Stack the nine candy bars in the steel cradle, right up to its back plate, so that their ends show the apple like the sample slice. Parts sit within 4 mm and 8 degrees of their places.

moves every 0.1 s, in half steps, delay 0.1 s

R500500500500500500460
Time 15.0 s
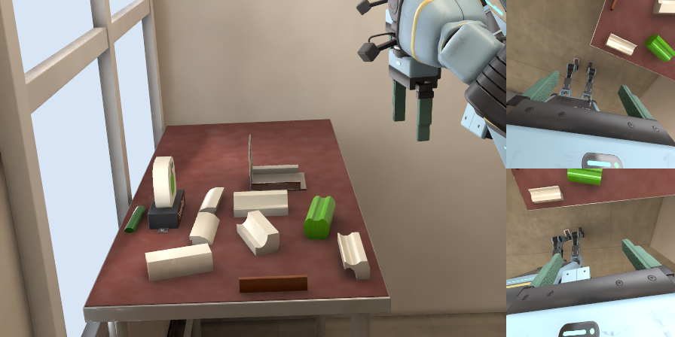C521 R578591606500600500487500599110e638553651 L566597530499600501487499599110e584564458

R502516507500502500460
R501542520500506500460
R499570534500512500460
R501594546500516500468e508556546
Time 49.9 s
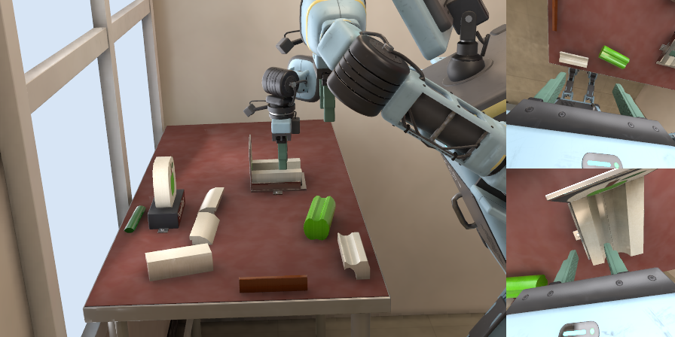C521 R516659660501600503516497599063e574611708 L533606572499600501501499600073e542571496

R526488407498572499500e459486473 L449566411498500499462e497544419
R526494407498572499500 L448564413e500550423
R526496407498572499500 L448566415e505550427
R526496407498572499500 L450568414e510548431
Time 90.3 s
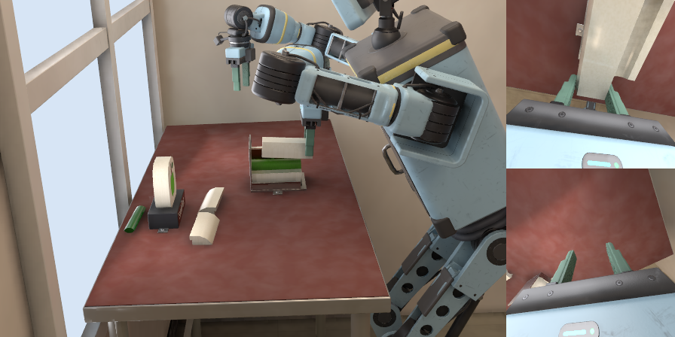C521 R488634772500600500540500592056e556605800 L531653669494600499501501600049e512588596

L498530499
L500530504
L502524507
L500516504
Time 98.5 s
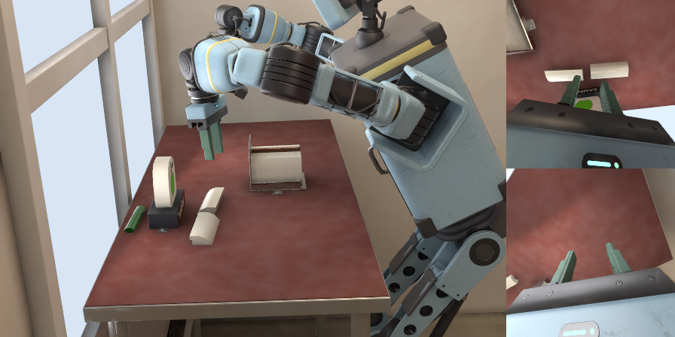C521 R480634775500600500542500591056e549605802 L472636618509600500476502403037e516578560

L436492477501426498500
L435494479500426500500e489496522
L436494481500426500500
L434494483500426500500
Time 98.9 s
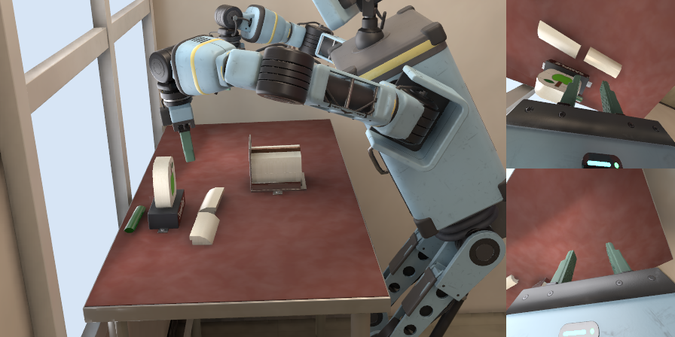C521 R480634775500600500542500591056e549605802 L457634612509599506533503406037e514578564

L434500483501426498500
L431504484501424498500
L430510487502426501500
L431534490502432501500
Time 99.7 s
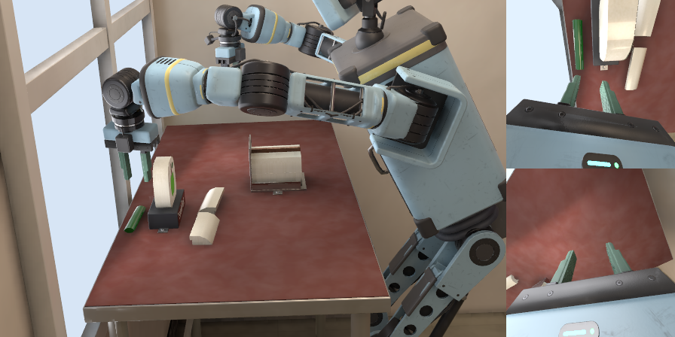C521 R480634775500600500542500591056e549605802 L429650606500599514598503481037e503594579

L473572498499474502500
L486536499499486502500
L496512500
L500500500
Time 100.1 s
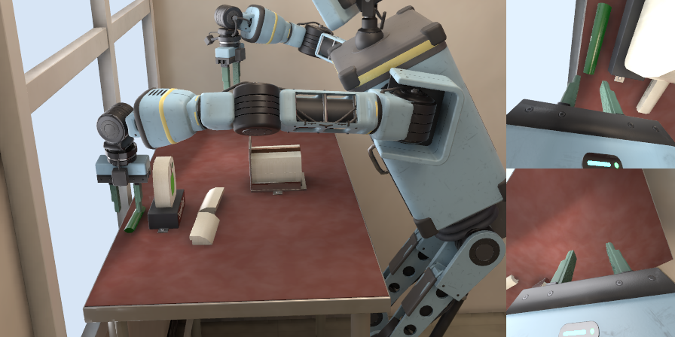C521 R480634775500600500542500591056e549605802 L424663606497599514600503497037e501600582

hold
hold
hold
L499522508500502500500
L499546514500504500500
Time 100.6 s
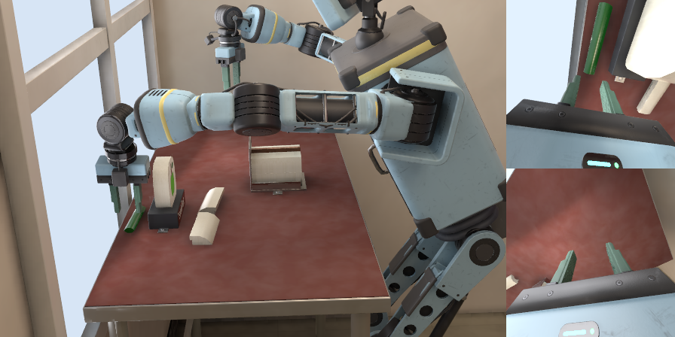C521 R480634775500600500542500591056e549605802 L424663606497599514600504497037e501600582

L499558514
L496554509
L499536504
L499516502
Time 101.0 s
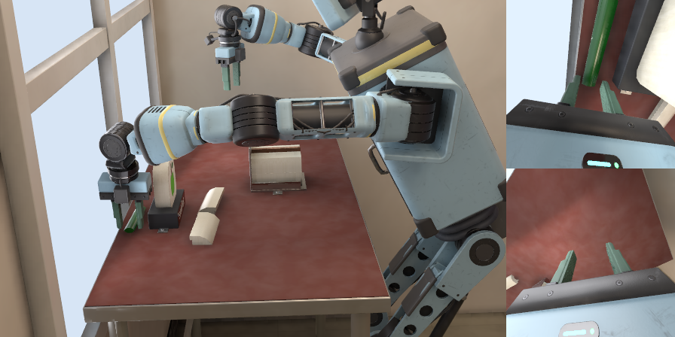C521 R480634775500600500542500591056e549605802 L424675609497599514600503495037e499606584

L500504500
hold
hold
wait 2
L500500500502502501462
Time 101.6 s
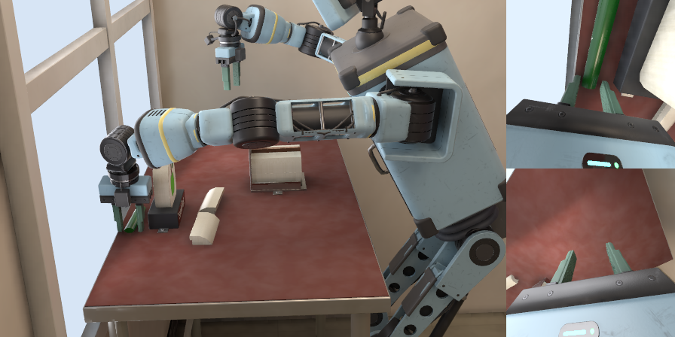C521 R480634775500600500542500591056e549605802 L424676609497599514600503495037e499608585

hold
L500500500500500500500
hold
L505516498
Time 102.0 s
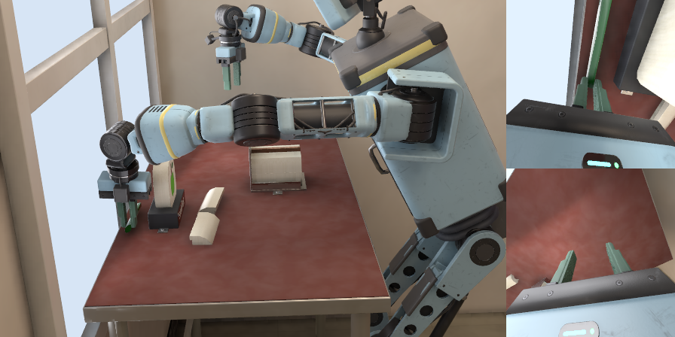C521 R481634775500600500542500591056e549605802 L423673609496599515600505495012e500606584

L505504498
L508480497
L511448494e506460491
L513418488
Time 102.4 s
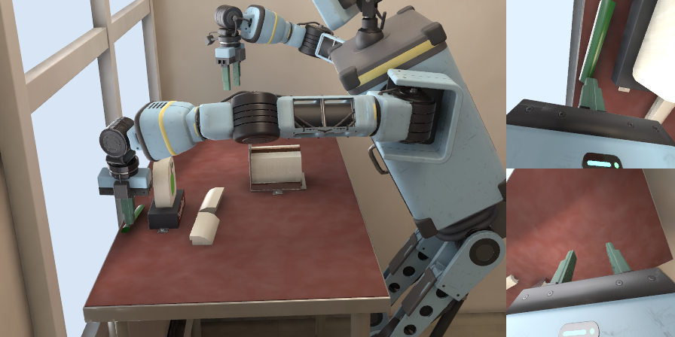C521 R480634775500600500542500591056e549605802 L424670608497599514600504494000e500605583

L511420489
L509464495
L502494501
hold
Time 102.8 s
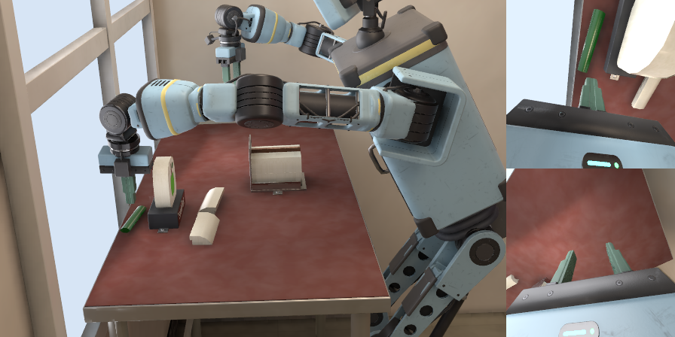C521 R480634775500600500542500591056e549605802 L427658607497599514600504494000e502595580

hold
hold
L497508501496500499540
L493518502494498498540
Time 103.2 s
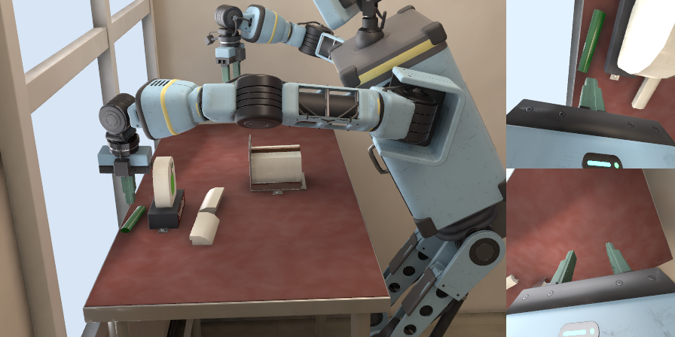C521 R480634775500600500542500591056e549605802 L426658607497599514600504494000e502595580

L490524503493498497540
L490524503493496497540
L492520503493498497531
L496522500494498498500
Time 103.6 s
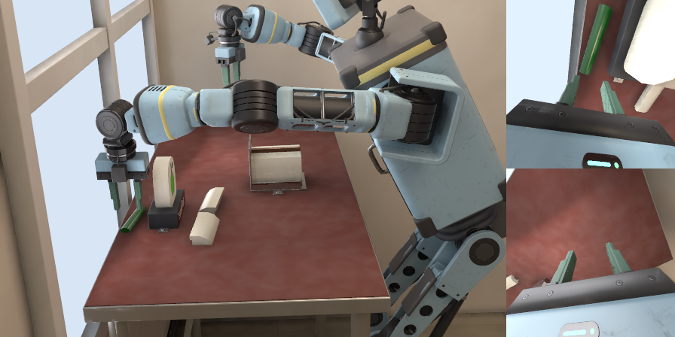C521 R480634775500600500542500591056e549605802 L424663607500600508600501496055e499601588

L497534503
L499550502
L499552502
L499544502
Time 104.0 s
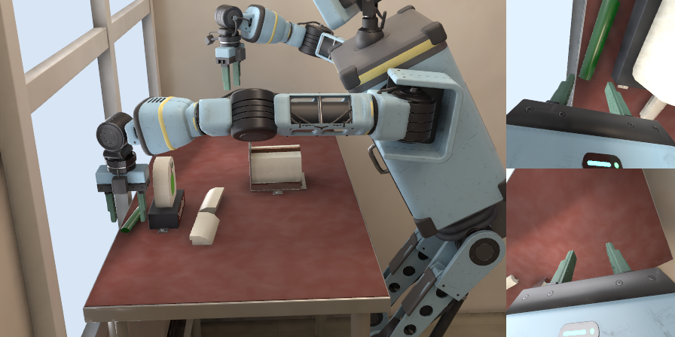C521 R480634775500600500542500591056e549605802 L424672608500600507600500497057e499606590

L499528502
L500516500
L500506500
hold
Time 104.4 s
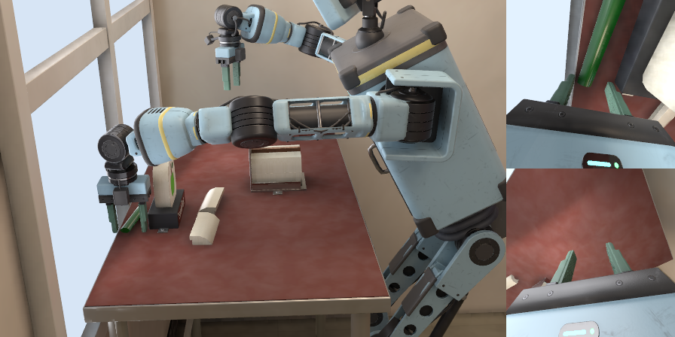C521 R480634775500600500542500591056e549605802 L424676608500600507600500497057e498609591

hold
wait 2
L501500498500500500480
hold
hold
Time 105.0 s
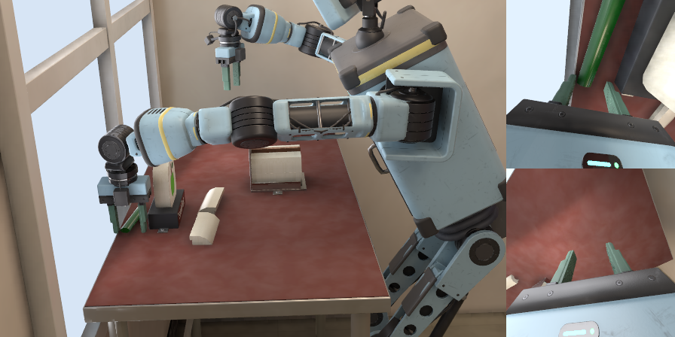C521 R480634775500600500542500591056e549605802 L424677608500600507600500497039e499609590

hold
L499502504
L501504509
L502504512
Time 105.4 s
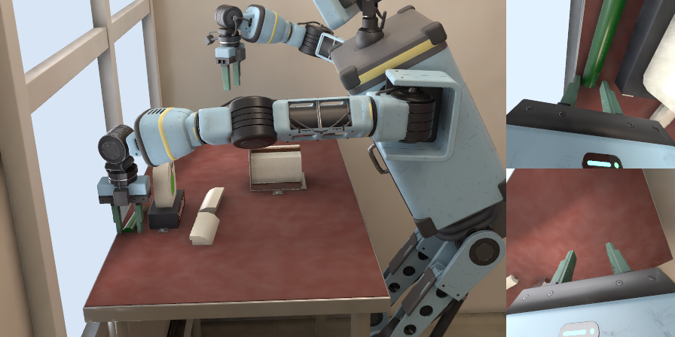C521 R480634775500600500542500591056e549605802 L424677608500600507600500497037e498609591

hold
L500502504500500500463
hold
hold
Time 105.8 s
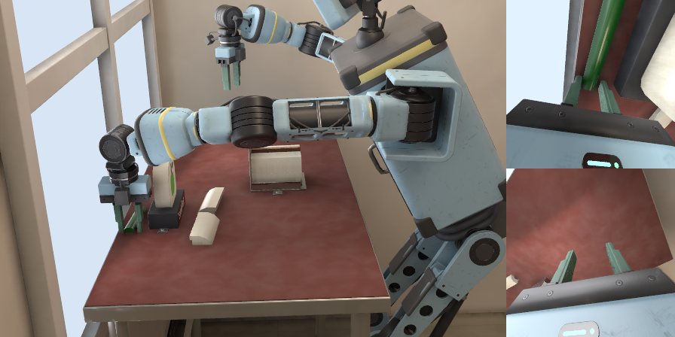C521 R480634775500600500542500591056e549605802 L424677609500600507600500497025e498609591

hold
L498496499
L498486499
L501464496
L506438490
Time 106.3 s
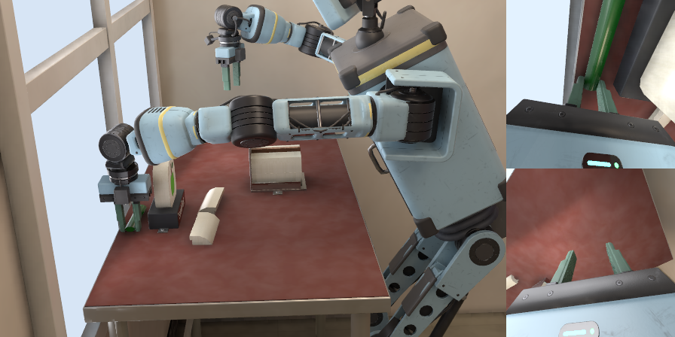C521 R480634775500600500542500591056e549605802 L424676609500600507600500497024e498608591

L508414484
L514394482
L518382486
L521380495
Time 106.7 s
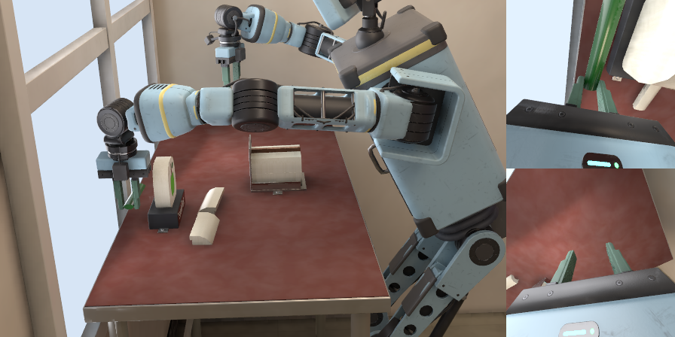C521 R480634775500600500542500591056e549605802 L426658606499600507600501497024e501597585

L520394504
L516414504
L510446502
L504476501
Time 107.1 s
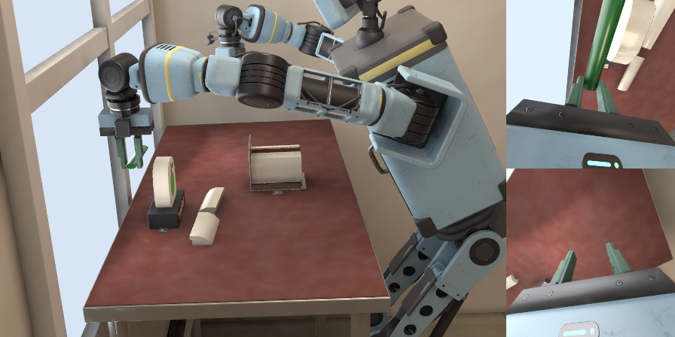C521 R480634775500600500542500591056e549605802 L430635606500600507600501497024e504585583

hold
hold
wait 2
B499500500
B492497500
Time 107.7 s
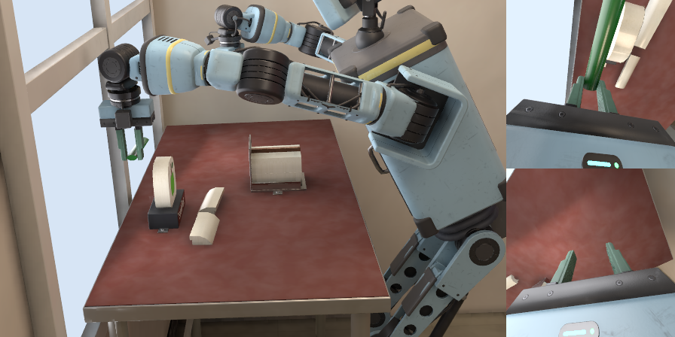C521 R480634775500600500542500591056e549605802 L430632606500600507600500497024e505583583

B478493501
B463489502
B453486503
B449485503
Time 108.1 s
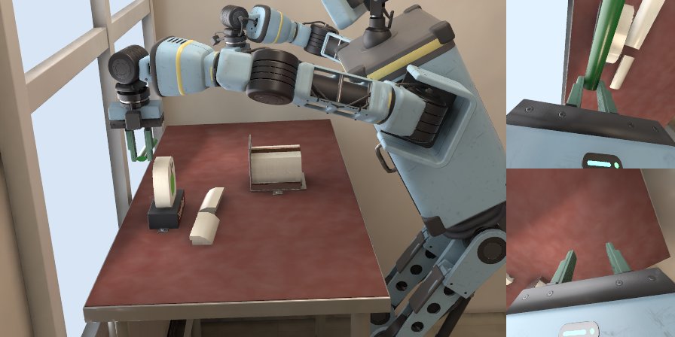C521 R488635777501600500541500591056e557605804 L438633608501600507600500497024e514584586

B451485503
B459488502
B472491502
B487496501
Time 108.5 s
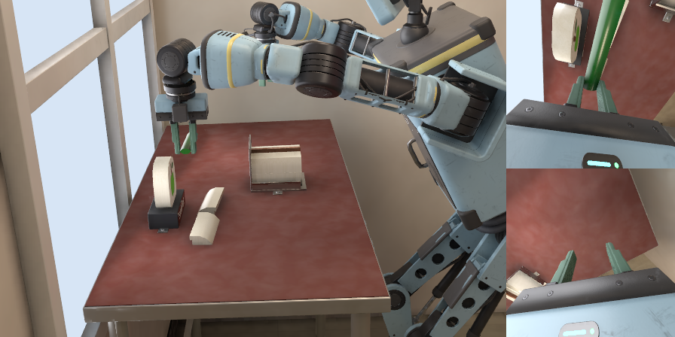C521 R511634783500600500541500591056e580605810 L463631614499600507600501498024e538583592

L493506497501500498500
hold
hold
hold
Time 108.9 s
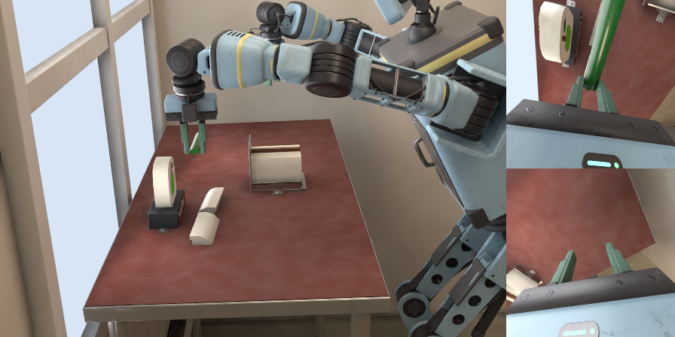C521 R512634783500600500540500591056e581605810 L464632613500600507600500498024e539584592

hold
hold
hold
hold
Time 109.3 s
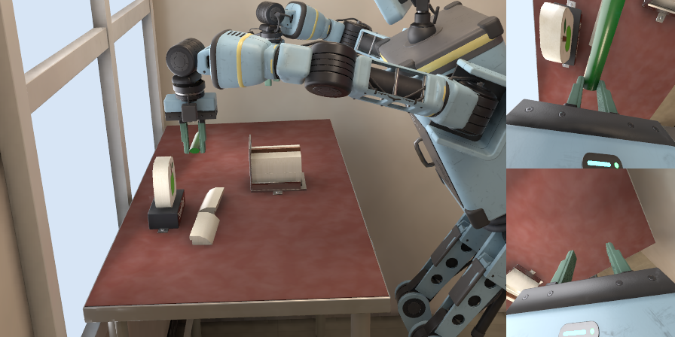C521 R512634783500600500541500591056e580605810 L464632614500600507600500498024e539584592

hold
L512500509500518500500
L521502519500538500500
L529504529500556500500
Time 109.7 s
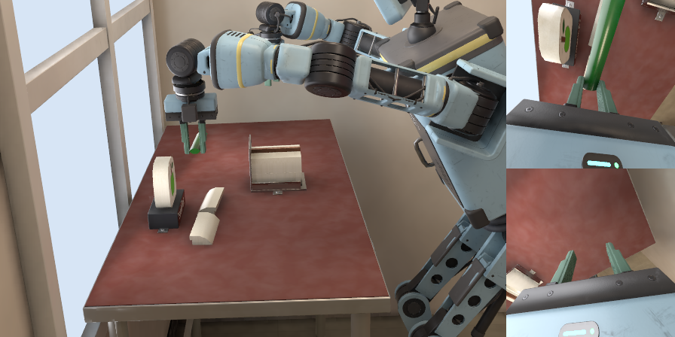C521 R512634783500600500541500591056e580605810 L465632614500600507600500493024e539583591

L535504535500570500500
L541504538503576499500
L541504538503576499500
L539506537501576498500
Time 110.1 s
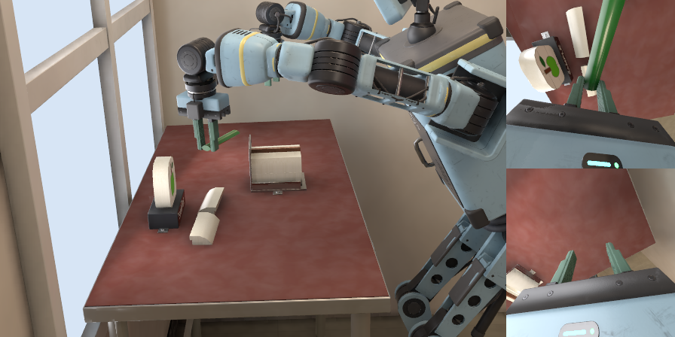C521 R512634783500600500541500591056e580605810 L473633622504600506584500446024e541581587

L539506537501574498500
L541506538501576498500
L539504537500576500500e504492500
L539504537500576500500e504492501
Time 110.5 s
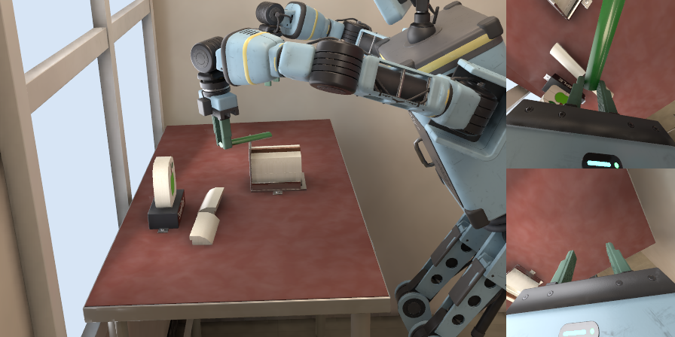C521 R512634783500600500541500591056e580605810 L481634630507600503541500409024e541581586

L539504537501574498500e501498503
L539506537501574498500e499500504
L537506538501576498500e500500504
L537504538501576498500
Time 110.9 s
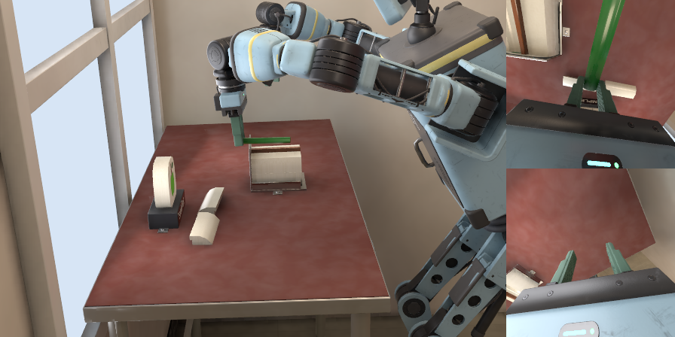C521 R512634783500600500541500591056e580605810 L491635639508600498477500403024e542580587

L539506537501574498500
L537504536501574498500
L537504536501576498500
L537506538501576498500
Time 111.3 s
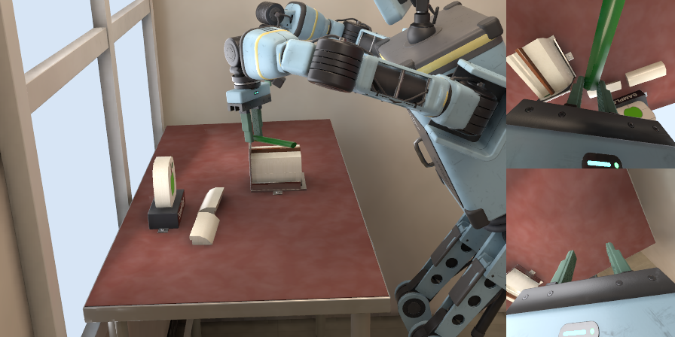C521 R512634783500600500541500591056e580605810 L498636646506600494432500427024e541581588

L537506538500574500500e497500512
L537504538500576500500e499496514
L537504536500576500500
L537504538501574498500
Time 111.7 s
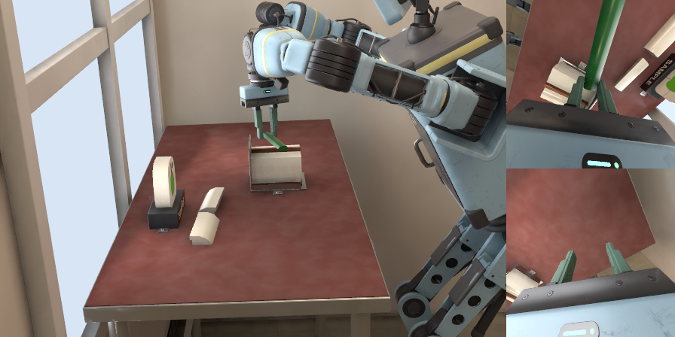C521 R512634783500600500541500591056e580605810 L507638656501600491401500483024e540581592

L537506538501574498500
L537506538500576500500
L538506539500576500500e495504519
L536504540500576500500e496500522
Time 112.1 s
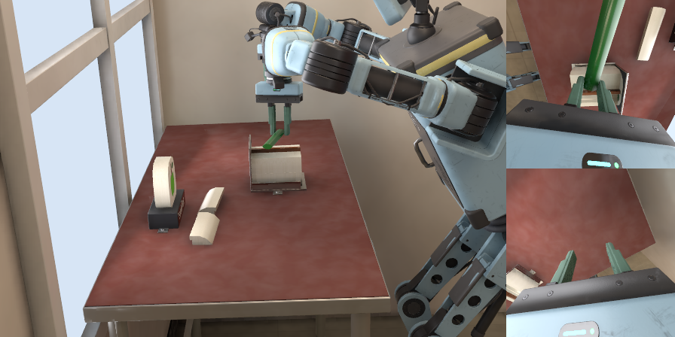C521 R512634783500600500541500591056e580605810 L515639663497600492406500534024e539583595

L536504540500576500500e496502522
L538506541500576500500
L538508539501574498500
L537514538500574500500
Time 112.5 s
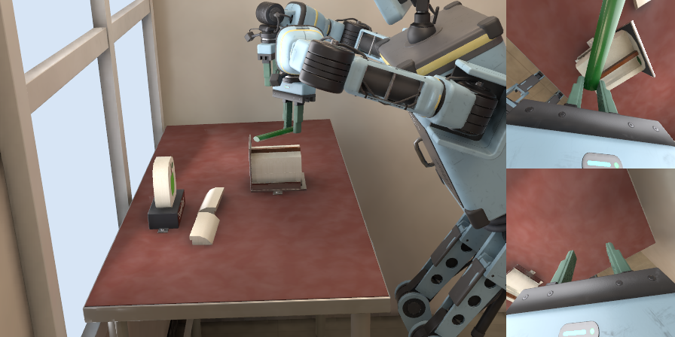C521 R512635783500600500541500591056e580605810 L523640672493600494440500580024e538583600

L535524537500572500500
L530532533500560500500
L523532524500544500500e493518517
L513520511500524500500e498506506
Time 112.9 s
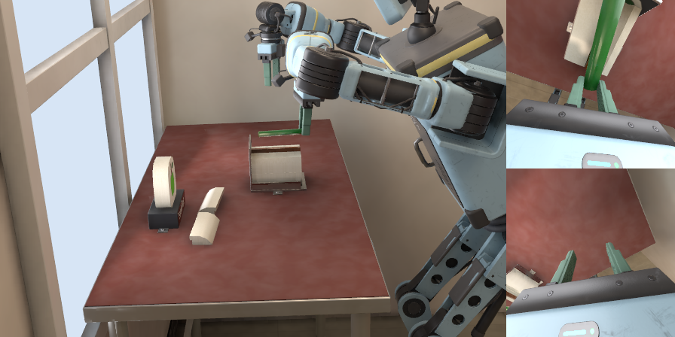C521 R512634783500600500541500591056e580605810 L530645680491600499488500599024e536588605

L503506503
hold
hold
hold
L494522500500502500500
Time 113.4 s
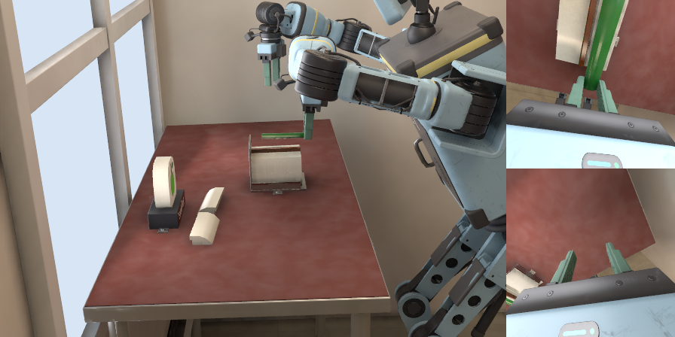C521 R512634783500600500541500591056e580605810 L532647682491600500499500600024e535589606

L489542500
L492540499
L496522499502500501500
L500510500
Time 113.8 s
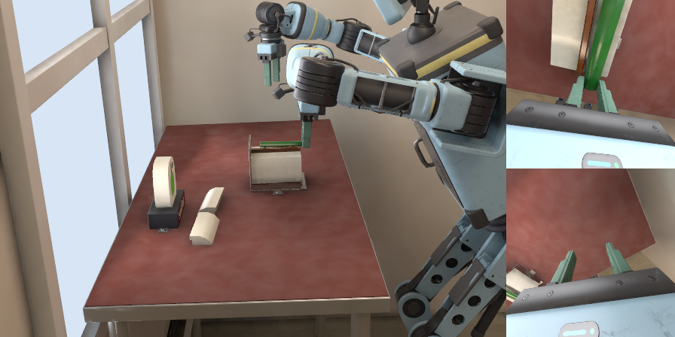C521 R512634783500600500541500591056e580605810 L530654682491600499500501600024e534593606

L500506500
L500506500
L500506500
L500504500
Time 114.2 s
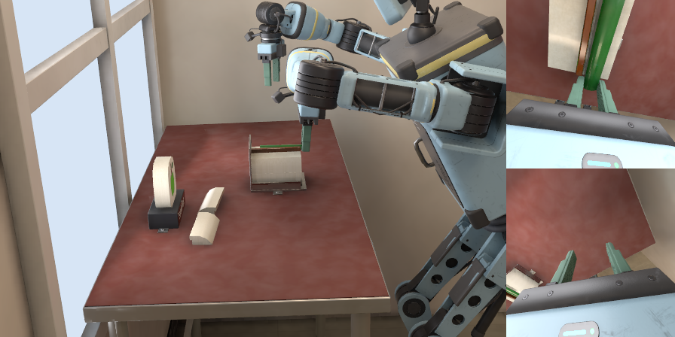C521 R512634783500600500541500591056e580605810 L530656682491600500500500600024e534594606

L500502500501502498511
hold
L500502500500500500500
hold
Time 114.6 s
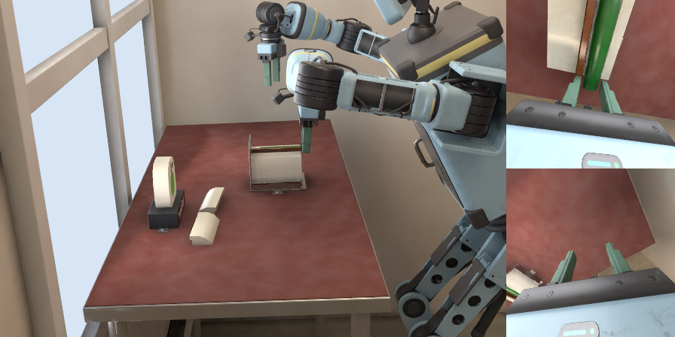C521 R512634783500600500541500591056e580605810 L530656682491600501501499600035e534594605

L504500500499500497500
L526500499500500489500
L543500500500500483500
L532500500
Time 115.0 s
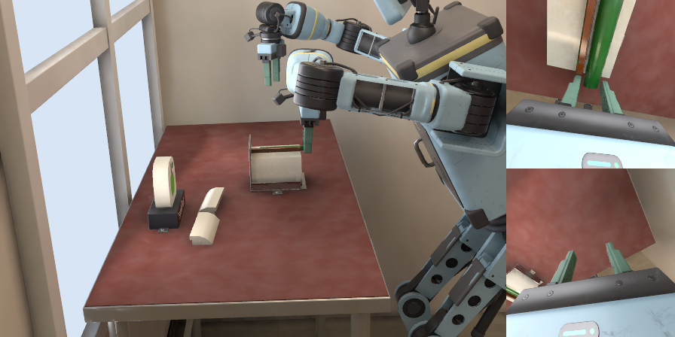C521 R512634783500600500541500591056e580605810 L534657682496600500501500600035e534596605

L511500500500500496500
hold
L500500500500500500471
hold
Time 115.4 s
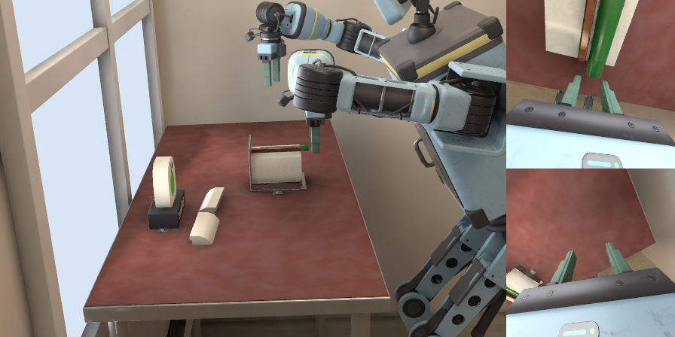C521 R512634783500600500541500591056e580605810 L537656682500600500500500600035e534596605

hold
hold
L496500500
L480500501
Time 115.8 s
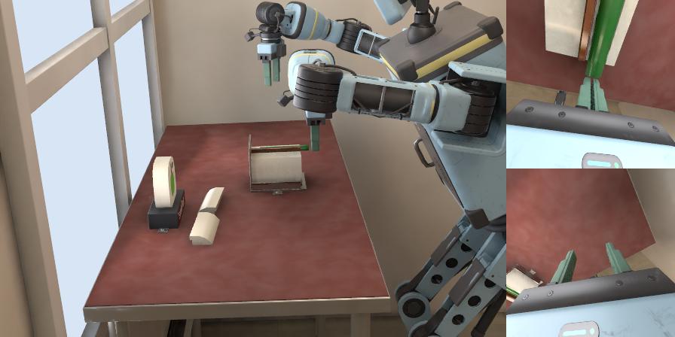C521 R512634783500600500541500591056e580605810 L537656682500600500501500600003e534596605

L466500499
L464500499
L471500502
L485500500
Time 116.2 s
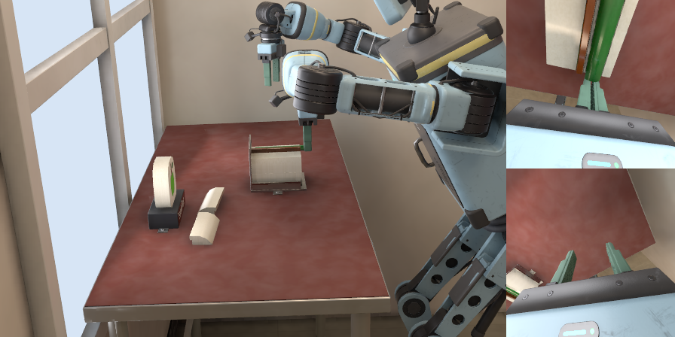C521 R512634783500600500541500591056e580605810 L531656682500600500500500600003e533597605

L497500501
L515500500
L530500501e502490501
L522500500
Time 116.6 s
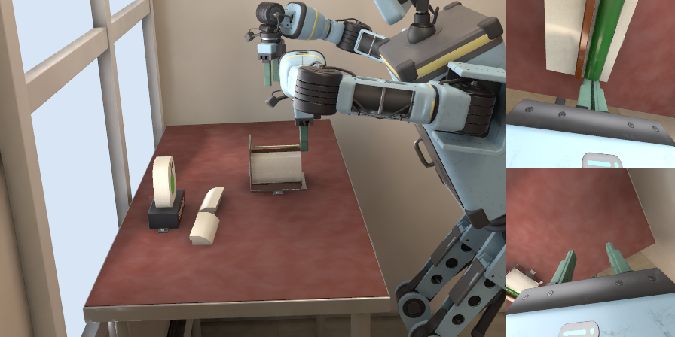C521 R512634783500600500541500591056e580605810 L531657682500600500501500600003e534596605

L509500499
hold
hold
L494472487500494500540
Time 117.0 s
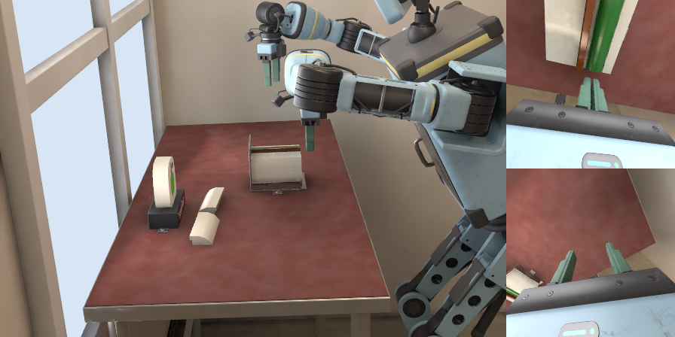C521 R512634783500600500541500591056e581605810 L533657682499600500501500600003e534596605

L486446471500486500540
L473438444500474500540
L457446419498462499539
L446470403498454499500
